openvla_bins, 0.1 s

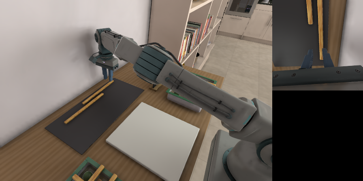R -151 -68 844, -4 78 62, -88 -32 36, 24. Base. Camera 537, 4 -79 -62

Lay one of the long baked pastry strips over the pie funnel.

127 129 128 127 128 129 56 128 128 128
